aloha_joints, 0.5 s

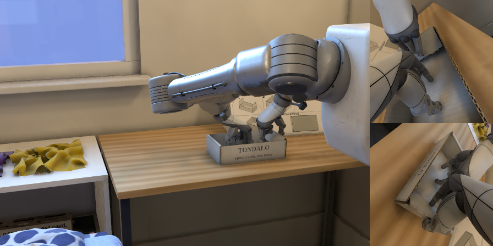R joints 59 33 -67 101 51 -70 -11, 653 -38 812, 29 -36 -89, 17 93 -32, 20, tips 14 24 134, 16 74 135, 7 47 75, -11 43 67. L joints 62 43 -69 88 96 -50 -38, 660 91 778, 0 -1 -100, -10 99 -1, 32, tips 13 -14 133, 17 -78 135, 7 -47 79, -11 -44 70. Torso joints 676. Base. Camera -709 713 1305, 92 -28 -27, -29 -96 -1
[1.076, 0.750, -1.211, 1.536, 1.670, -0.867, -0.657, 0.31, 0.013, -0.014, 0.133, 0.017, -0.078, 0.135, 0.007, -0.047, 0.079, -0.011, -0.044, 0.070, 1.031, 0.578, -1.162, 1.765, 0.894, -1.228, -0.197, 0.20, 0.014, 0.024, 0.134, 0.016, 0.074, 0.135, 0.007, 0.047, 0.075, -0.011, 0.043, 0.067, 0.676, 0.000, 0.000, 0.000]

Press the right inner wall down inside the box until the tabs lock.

[1.053, 0.735, -1.206, 1.506, 1.688, -0.857, -0.704, 0.35, 0.013, -0.015, 0.134, 0.016, -0.087, 0.136, 0.007, -0.047, 0.079, -0.011, -0.044, 0.070, 1.032, 0.569, -1.178, 1.735, 0.892, -1.238, -0.209, 0.00, 0.015, 0.037, 0.132, 0.018, 0.063, 0.133, 0.007, 0.047, 0.075, -0.011, 0.045, 0.067, 0.675, 0.000, 0.000, 0.000]
